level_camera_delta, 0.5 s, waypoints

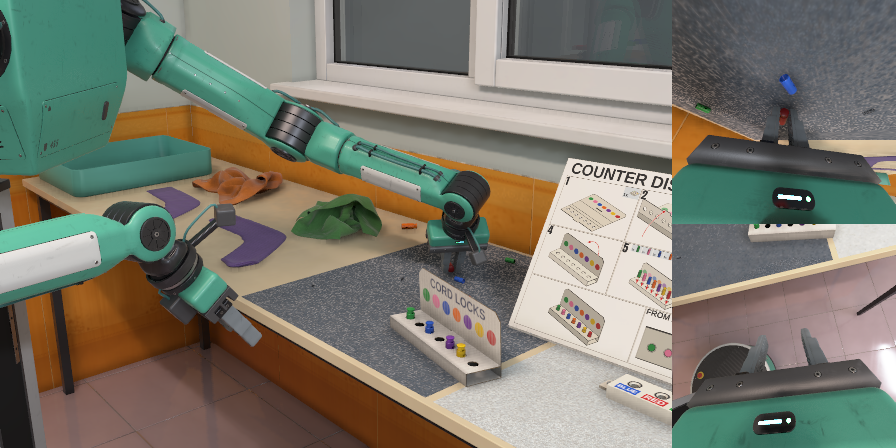R -139 438 966, 50 78 37, 59 0 -81, 49. L 218 536 1462, -2 83 56, -100 2 -7, 13. Camera 552, -1 29 96, 100 2 0

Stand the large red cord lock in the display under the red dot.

R500500499500500500500 L500473494500499501497
